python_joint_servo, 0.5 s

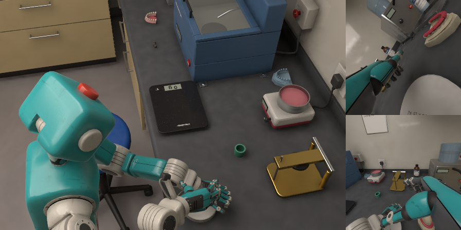R joints 48 43 -13 143 -123 85 -84, 324 -74 259, 24 81 -54, 97 -25 6, 63, tips 10 -8 81, 14 69 82, 3 70 83, -8 70 80, -19 69 68. L joints 26 6 -36 101 6 -60 15, 399 -23 28, 31 -16 -94, -84 41 -34, 0, tips 42 -63 53, 15 -53 69, 4 -56 73, -9 -52 70, -21 -45 60. Torso joints 391. Camera 167 -522 1049, 14 63 -76, 98 -21 0
right.servo_j([0.841, 0.744, -0.223, 2.487, -2.147, 1.490, -1.472])
right.gripper.move(0.063)
right.move_thumb(0.010, -0.008, 0.081)
right.move_index(0.014, 0.069, 0.082)
right.move_middle(0.003, 0.070, 0.083)
right.move_ring(-0.008, 0.070, 0.080)
right.move_little(-0.019, 0.069, 0.068)
left.servo_j([0.460, 0.110, -0.620, 1.769, 0.102, -1.041, 0.265])
left.gripper.move(0.000)
left.move_thumb(0.042, -0.063, 0.053)
left.move_index(0.015, -0.053, 0.069)
left.move_middle(0.004, -0.056, 0.073)
left.move_ring(-0.009, -0.052, 0.070)
left.move_little(-0.021, -0.045, 0.060)
torso.move(0.391)

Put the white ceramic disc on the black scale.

right.servo_j([0.837, 0.744, -0.223, 2.488, -2.148, 1.487, -1.474])
left.servo_j([0.361, 0.171, -0.658, 1.769, 0.053, -0.923, 0.311])
left.move_middle(0.004, -0.055, 0.073)
